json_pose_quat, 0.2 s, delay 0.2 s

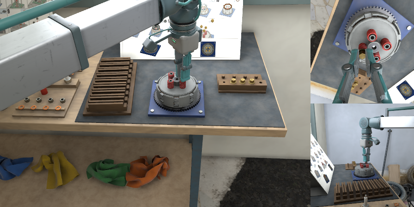R 644 -522 106, 0 -1 -100, 83 56 0, 11. Base. Camera -12 -528 581, 74 10 -66, 9 -99 -5
{"arm": {"position": [0.644, -0.522, 0.106], "rotation": [0.002, 0.471, 0.882, -0.002], "gripper": 0.011}, "base": [0.000, 0.000, 0.000]}

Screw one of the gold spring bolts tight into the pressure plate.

{"arm": {"position": [0.644, -0.523, 0.105], "rotation": [0.004, 0.782, 0.623, 0.003], "gripper": 0.000}}
